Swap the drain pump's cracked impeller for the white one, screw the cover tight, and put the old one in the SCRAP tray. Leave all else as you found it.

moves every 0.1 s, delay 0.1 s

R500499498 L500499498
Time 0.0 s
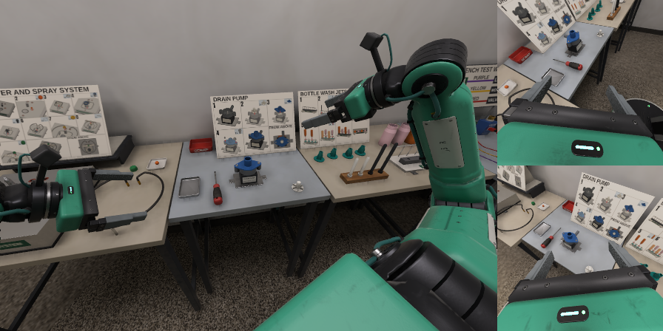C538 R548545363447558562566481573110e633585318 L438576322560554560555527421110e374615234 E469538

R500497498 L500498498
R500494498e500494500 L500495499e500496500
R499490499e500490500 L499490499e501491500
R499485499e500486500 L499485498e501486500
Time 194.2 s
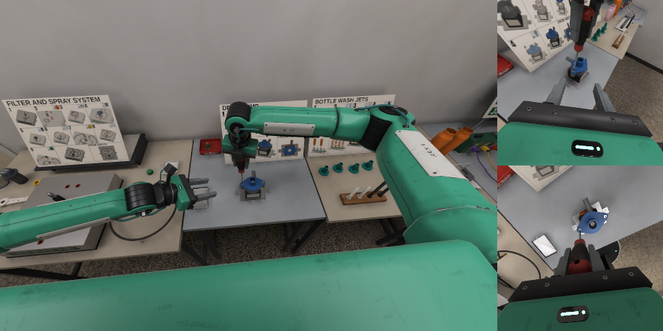C553 R497633349500600501595500469032e589575335 L470636331574550546553500415055e352585262 E495553

R500501499500512501500
hold
hold
R501500499500498501500
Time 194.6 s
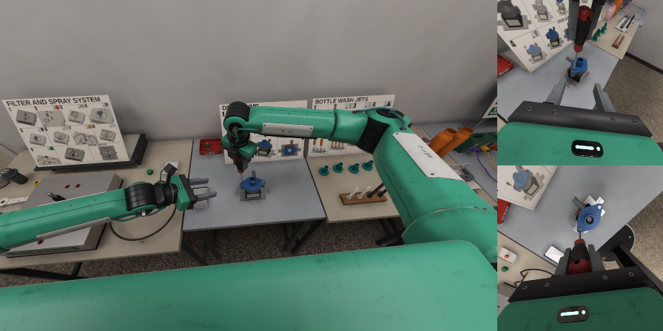C553 R497633349501600501583500445032e588576334 L470637331574550546553500415055e352585262 E495553

R501499499499494501500
R501496499
R501491499500496501500 L503498499499500500500
R502485498500485500500 L509495499492497499500
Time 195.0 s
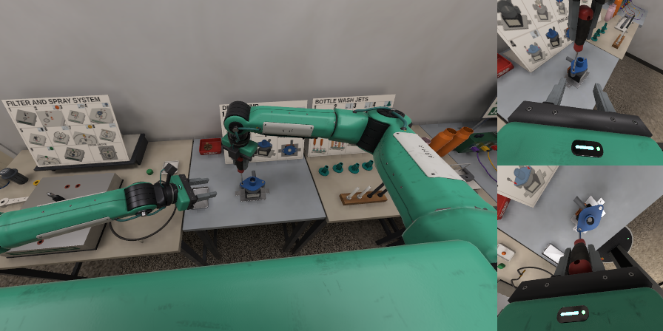C553 R497633349500600500586500449032e589576334 L471637331574550546553500415055e352585261 E495553

R504481497501472501500 L516492500484493497500e508501519
R511476496502466504500 L523488502476488495500e513506525
R520475495503466508500 L528486503471484495500e519510531
R529483492506466513500 L531485502469483496500
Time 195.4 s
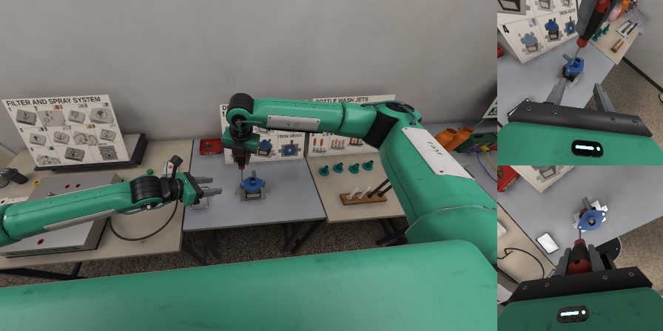C553 R499625349497600501598503483032e593571334 L477633332572556541561478424055e356586268 E495553

R534494489508466516500 L531484502470482496500
R536499489510467516500 L530484502471480497500
R536499489512467515500e561504461 L529484502471479498500e531507537
R535499489515468515500e558502456 L528485503471478498500e534503538
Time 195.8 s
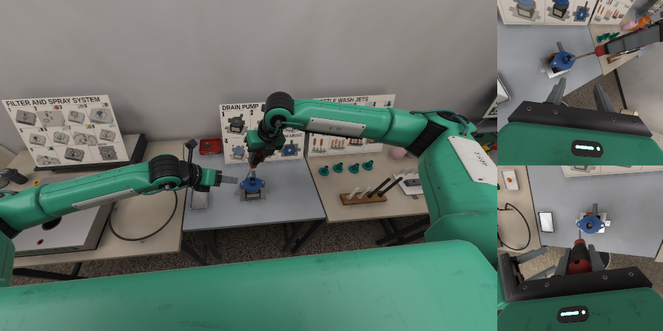C553 R512621345474596505591523534032e617572323 L489627333565569532575446462055e366591283 E495553

R534499490517469515500e554502451 L527485503472477499500
R534499490519469514500e550499448 L527484502473477501500
R535499490521470514500 L528483503474476502500
R533498490522473514500 L527485503475476502500
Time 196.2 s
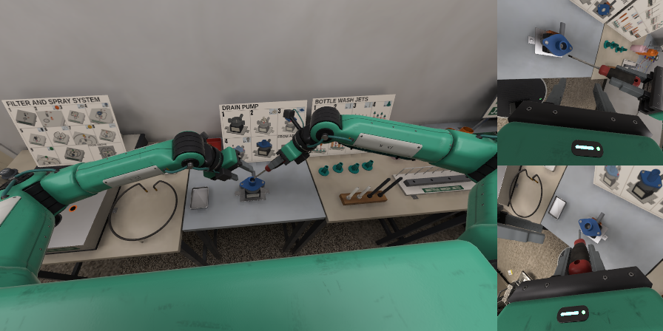C553 R527621341449586510557525578032e642572301 L501620335557579521578439515055e382592299 E495553

R531498491523476512500 L525485502477476502500
R523498493518482509500 L524485502478475504500
R514498495512489506500 L525484503478474505500
R506499498506494503500 L526485503478473506500
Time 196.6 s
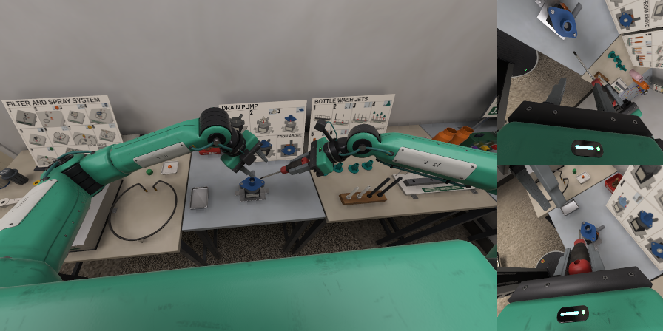C553 R540620337430571513523505597032e655569280 L513614337548587510565457562055e399591311 E495553

L527485503478472507500
L528491502480472507500
L529499500483473508500
R498499497501500500500 L521505499489482506500
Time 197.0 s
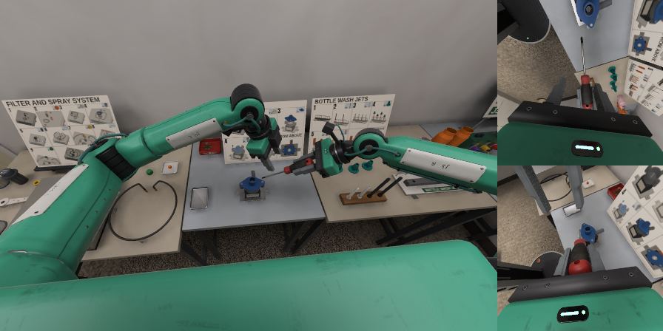C553 R542620337428568513518501598032e657568277 L526608338538593498534488593055e419587320 E495553

L511507498495492502500
L502505498
L499502499
hold
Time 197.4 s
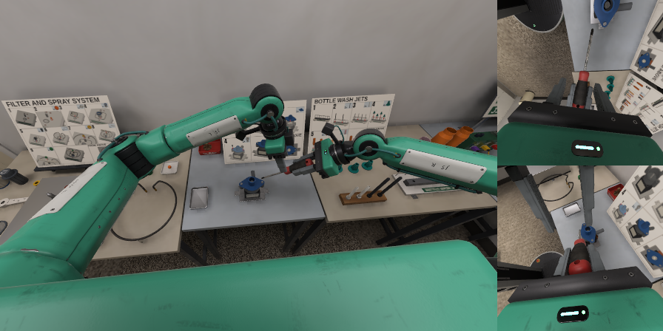C553 R541621337428568513518500598032e656568277 L532611338533594494517500598055e427587321 E495553

hold
hold
hold
hold
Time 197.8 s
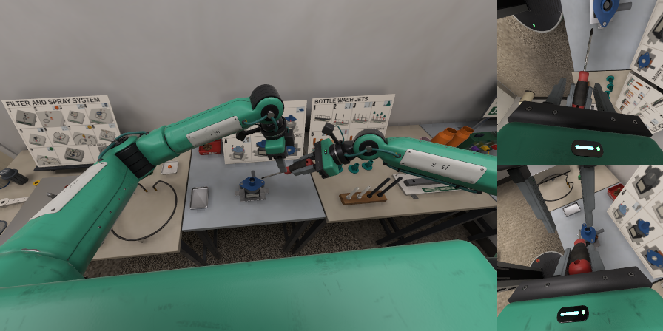C553 R542621337428568513518500598032e657568277 L532611338533594494518500598055e427587321 E495553

hold
L498499498
R497498498 L497499498
R496498498 L496498498
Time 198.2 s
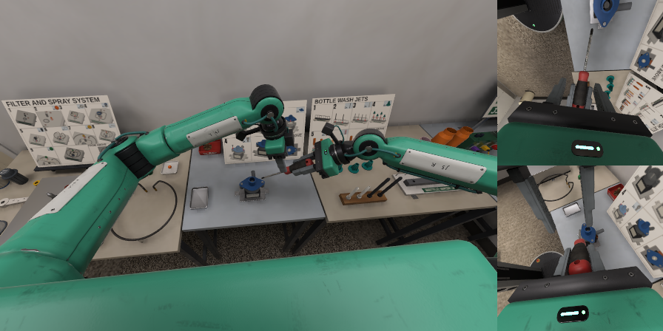C553 R542621337428568513518500598032e657568277 L532611338533594494518500598055e427588321 E495553

hold
L499499499
hold
hold
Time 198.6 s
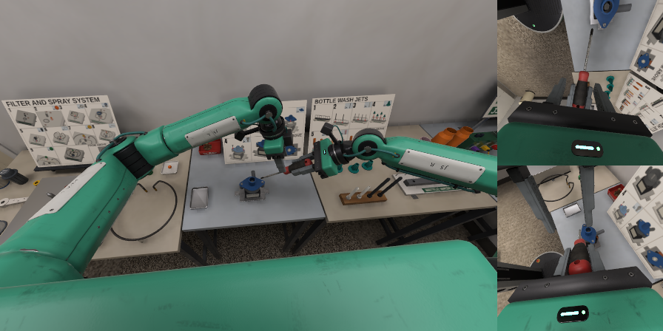C553 R541620337428568513518500598032e656568277 L531611338534594494518500598055e427587321 E495553

L501504500500500501500
R499499499 L503510502501501503490
L505516502501501503500
L507519502501500503500
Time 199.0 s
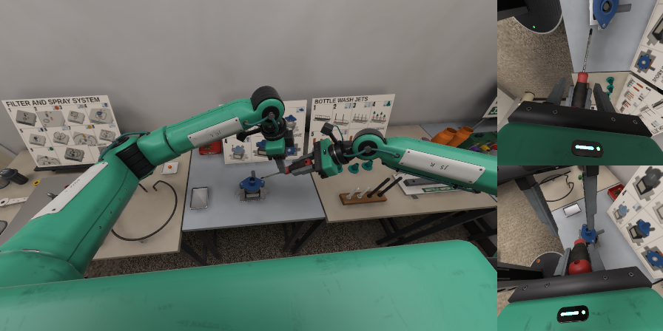C553 R541620337428568513518500598032e656568277 L532614339531595494518500598051e428588321 E495553

L506520500
L505518498
L503513498500500500500
L501507498
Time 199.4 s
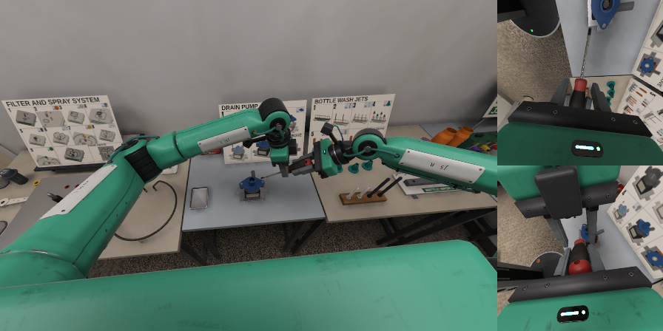C553 R541620337428568513518500598032e656568277 L535622340529596495518500598045e431590320 E495553

L500504499
hold
hold
L499498498500500500460
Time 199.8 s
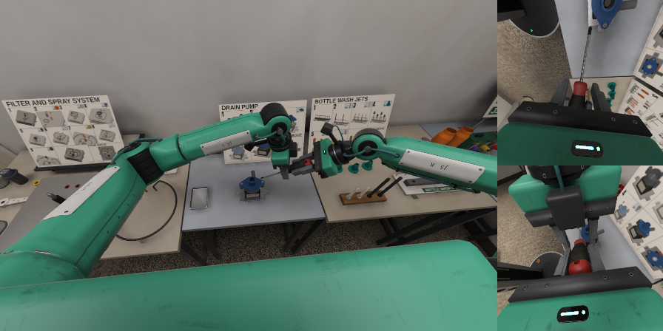C553 R541620337428568513518500598032e656568277 L536625340529596494518500598045e432592320 E495553

L499498498500500500460
L499499499501500500461
hold
hold
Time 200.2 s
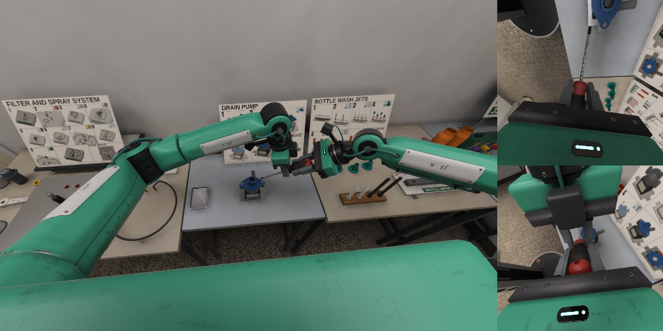C553 R541620337428568513518500598032e656568277 L536625340528596495518500598026e432591320 E495553

hold
R499499499500500500522
hold
hold
hold
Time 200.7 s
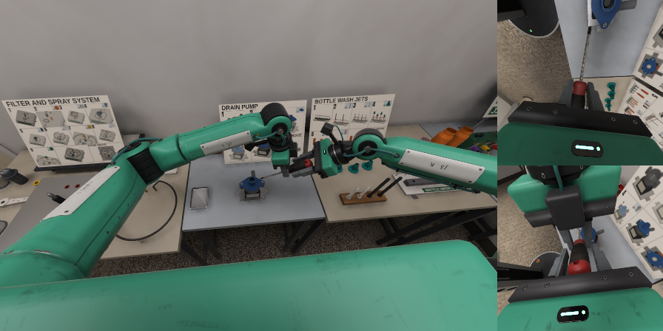C553 R541620337428568513518500598054e656568277 L536625340528596495518500598026e432591320 E495553

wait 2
R501497498
R508490497
R516483495
R522477494
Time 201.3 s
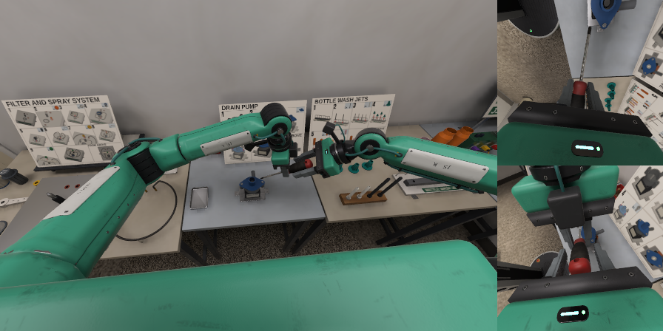C553 R543619336428568513518500598054e657567275 L536625339528596495518500598026e432591320 E495553

R526473493 L496501498501502500500
R528471493 L487508499504507501500
R528472493 L476516500507512503500
R527472494 L466523500510517504500
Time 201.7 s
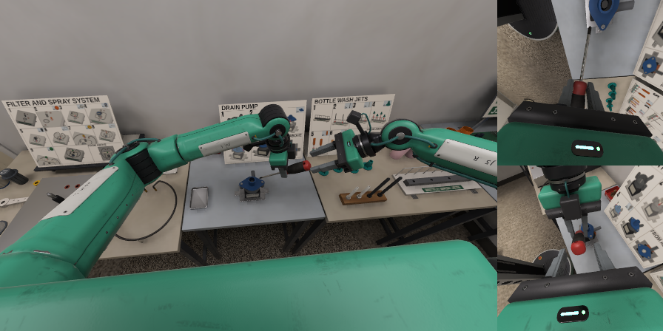C553 R554608334428568513518500598054e661560264 L534627340527596496523497597026e430592320 E495553

R524474494 L460528500512520506500
R517481495 L458529500512521507500e468496494
R509489497 L459529500512522507500
R503496498 L459529500511522508500
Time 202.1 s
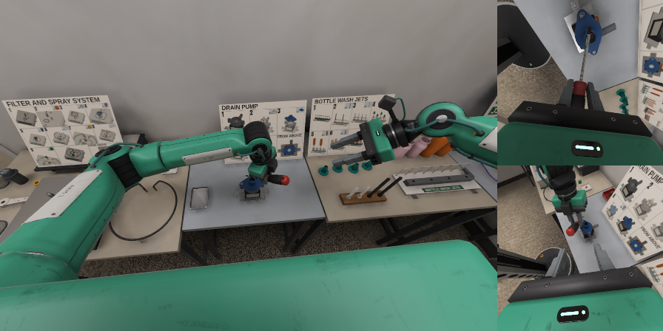C553 R565598332428568513518500598054e664554253 L518639340519598506550485585026e417592317 E495553

L459529500511521509500
R499499499 L460528501510521509500
L459529500509522510500
L459529500509521511500e479494493
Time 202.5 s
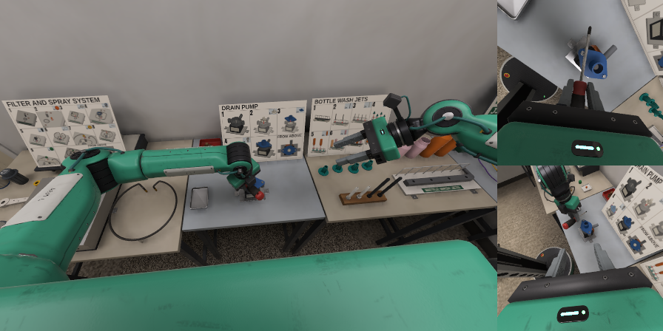C553 R566597332428568513518500598054e664553252 L500652341510598518578481560026e404591313 E495553

L460528500509521511500e480493493
L460528500508520511500e481495492
L463529500506518511500
L471532499505515509500
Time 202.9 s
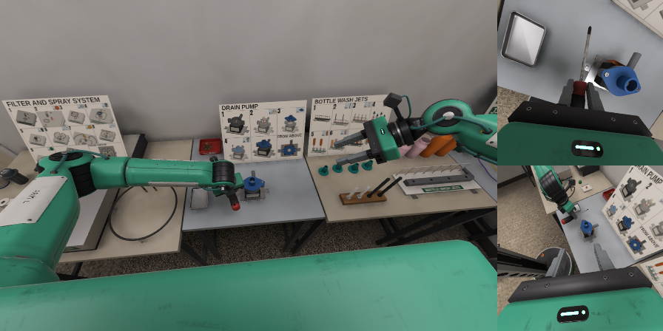C553 R566597332428568513518500598054e664553252 L483665342501596529595490530026e394588310 E495553

L480531499503510507500
L489522499502505504500
L496511499
L499504499
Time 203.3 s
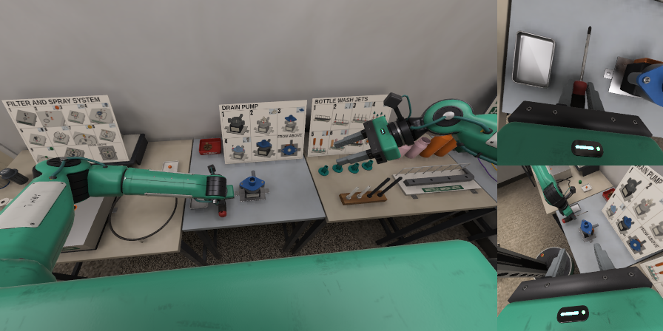C553 R566597332428568513518500598054e664553252 L474678342495594534599500514026e392591307 E495553

hold
hold
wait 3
R500499499 L500498499
hold
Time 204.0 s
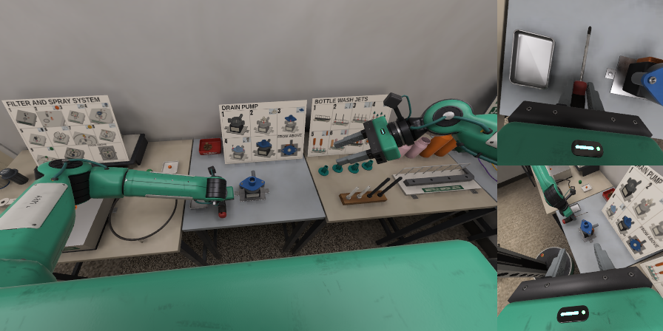C553 R566597332428568513518500598054e664553252 L473679342495594534599500514026e392592307 E495553

L500499499
hold
hold
L499505499
L499511499
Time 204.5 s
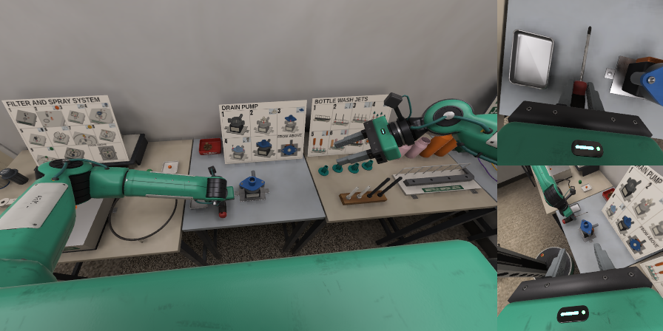C553 R567597332428568513518500598054e664553252 L474680342495594534599500514026e392592307 E495553

L499513499501500500500e505505500
L499512498501500500522
L499507498
hold
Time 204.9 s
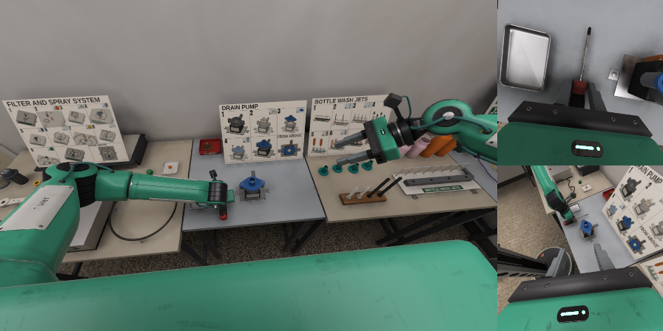C553 R567597332428568513518500598054e664553252 L474686342495594534599500513043e394595306 E495553

hold
L499498499
L499491496
L500483493500500500522
L500473490
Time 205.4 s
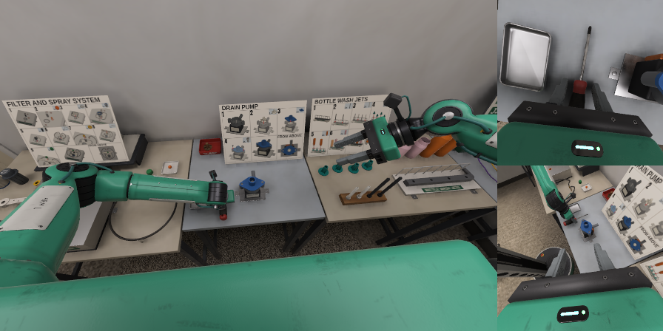C553 R567597332428568513518500598054e664553252 L474684341495594535599500513048e393594306 E495553

L499466488e491484503
L497461487e489480503
L495459488e487479501
L493457488e488478500
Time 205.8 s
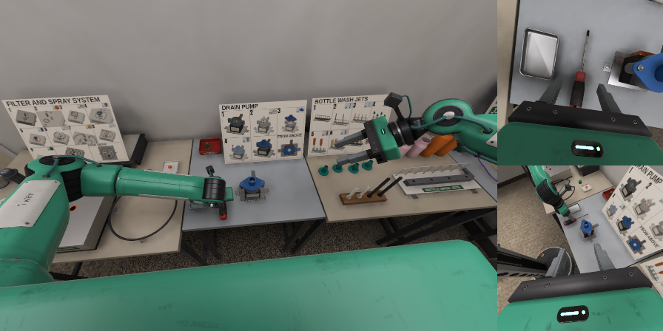C553 R567596332428568513518500598054e664553252 L473670337495594535599500513070e389588307 E495553

L492456488e488477500
L493456488e488476500
L493456489e489477499
L493456488e489478498
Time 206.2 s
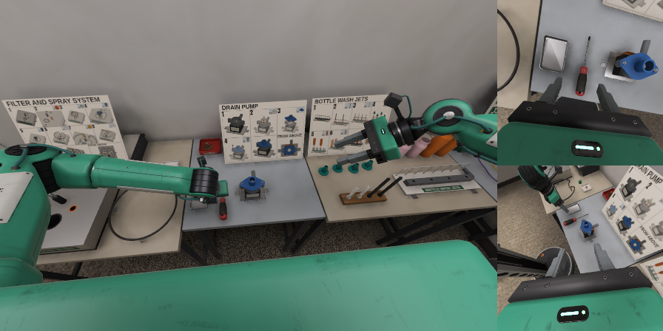C553 R567597332428568513518500598054e664553252 L471651332496594535599500514070e383577307 E495553

L493458488e490478498
L495469492e493483499
L496482495e497488500
L498492497e498495500
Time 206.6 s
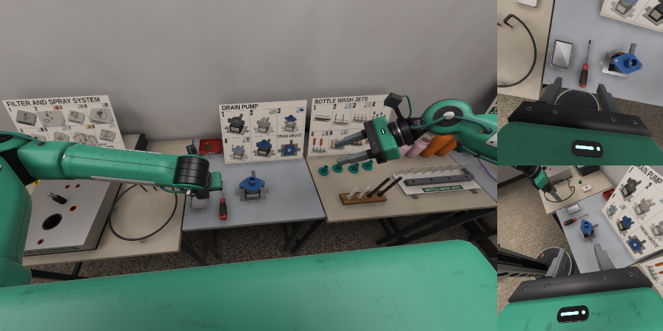C553 R567597333428568513518500598054e664553253 L468634328496594535599500513070e379569306 E495553

hold
hold
hold
hold
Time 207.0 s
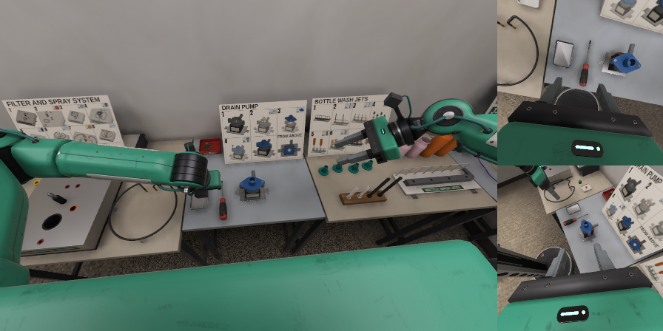C553 R567597333428568513518500598054e664553252 L468632327495594535599500514070e379567306 E495553

hold
L499500499
hold
hold
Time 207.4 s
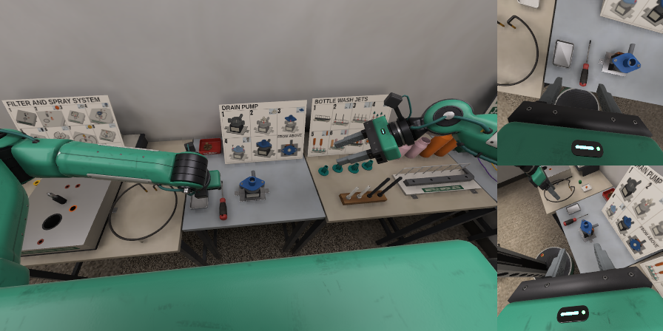C553 R567597333428568513518500598054e664553252 L468632327495594534599500514070e379567306 E495553

hold
hold
hold
hold
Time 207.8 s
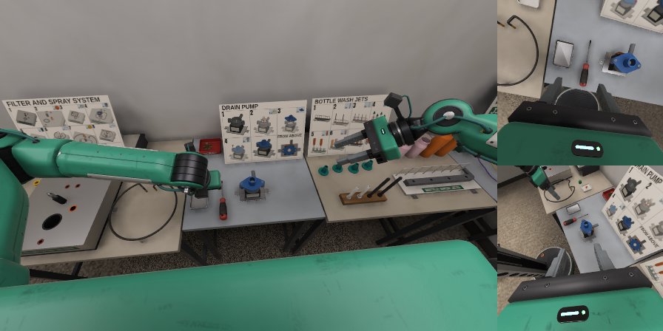C553 R567597333428568513518500598054e664553252 L468632327495594534599500514070e379567306 E495553

done
